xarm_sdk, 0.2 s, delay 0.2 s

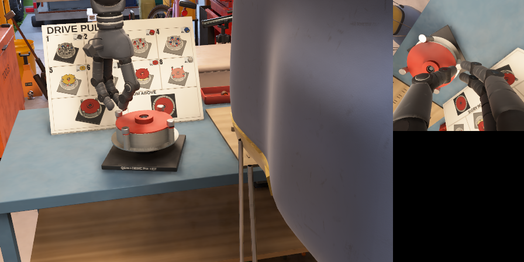R 650 278 128, -1 0 -100, 81 59 -1, 5, tips 0 -14 177, 15 13 178, -15 13 178. Camera -428 410 534, 87 -26 -42, -30 -95 -2
arm.set_servo_cartesian([649.9, 278.3, 128.0, -179.3, -0.2, 125.9])
arm.set_gripper_position(27)
arm.move_thumb(0.0, -14.5, 177.0)
arm.move_index(15.2, 13.2, 178.3)
arm.move_middle(-15.2, 12.7, 178.0)

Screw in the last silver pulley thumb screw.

arm.set_servo_cartesian([643.5, 271.7, 143.1, -179.2, -0.1, 145.6])
arm.move_thumb(0.0, -14.7, 176.6)
arm.move_index(15.2, 13.4, 178.2)
arm.move_middle(-15.2, 12.2, 178.0)
